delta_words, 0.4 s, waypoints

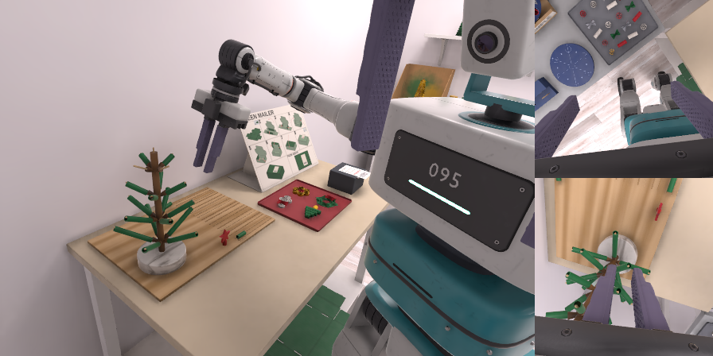R -130 316 704, -27 96 -10, 83 18 -52, 22. L 121 78 197, 0 100 0, -42 0 91, 128. Base. Camera 581, 3 43 90, 100 -8 0

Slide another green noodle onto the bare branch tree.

R right 67 down 137 away 55 tipnear 14 cw 2 L near 1 tipaway 0 B500500500
